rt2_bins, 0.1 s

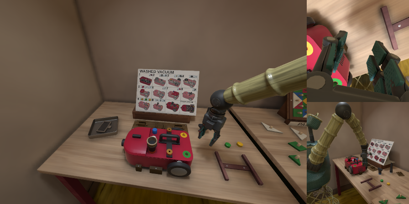R 599 -112 165, 0 0 -100, -51 -86 0, 49. Base. Camera 135 29 625, 81 28 -52, 33 -94 0

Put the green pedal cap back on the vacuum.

0 139 115 119 128 127 126 143 128 128 128
